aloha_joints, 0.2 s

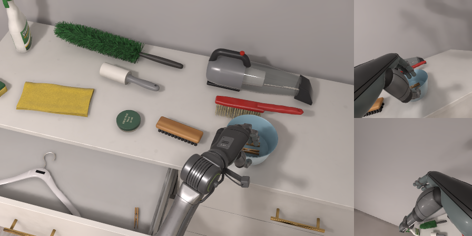R joints 86 9 96 33 -80 106, 696 92 732, 17 98 4, 98 -17 -5, 114, tips 18 -13 147, 25 124 148, 5 125 149, -15 125 145, -33 123 122. L joints 11 18 133 -150 73 -159, 589 206 112, 38 -42 -83, -90 6 -44, 40, tips 18 -28 148, 25 -84 149, 5 -87 149, -15 -85 145, -33 -87 130. Torso joints 733. Camera -72 280 1062, 60 13 -79, 25 -97 3
[0.184, 0.306, 2.314, -2.624, 1.271, -2.773, 0.35, 0.018, -0.028, 0.148, 0.025, -0.084, 0.149, 0.005, -0.087, 0.149, -0.015, -0.085, 0.145, -0.033, -0.087, 0.130, 1.495, 0.150, 1.673, 0.579, -1.394, 1.859, 1.00, 0.018, -0.013, 0.147, 0.025, 0.124, 0.148, 0.005, 0.125, 0.149, -0.015, 0.125, 0.145, -0.033, 0.123, 0.122, 0.733]

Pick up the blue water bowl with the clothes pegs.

[0.133, 0.218, 2.221, -2.649, 1.172, -2.899, 0.27, 0.017, -0.033, 0.148, 0.025, -0.078, 0.149, 0.005, -0.080, 0.149, -0.015, -0.080, 0.145, -0.033, -0.082, 0.130, 1.495, 0.149, 1.673, 0.578, -1.394, 1.858, 1.00, 0.018, -0.013, 0.147, 0.025, 0.124, 0.148, 0.005, 0.125, 0.149, -0.015, 0.125, 0.145, -0.033, 0.123, 0.122, 0.733]
